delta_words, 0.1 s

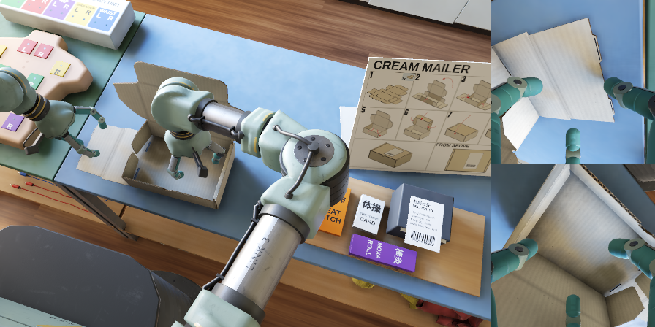R -115 812 371, 1 100 2, -99 0 11, 83, tips 0 -50 147, 43 25 146, -43 25 146. L -392 878 451, 44 90 -3, -90 44 6, 73, tips 0 45 147, 39 -22 147, -39 -22 147. Base. Camera 921, 1 92 40, 100 -1 0

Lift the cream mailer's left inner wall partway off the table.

R left 20 down 51 away 12 tipnear 2 ccw 1t500499500i500500500m500500500 L right 0 open 1t500500500i500500500m500500500 B500500500
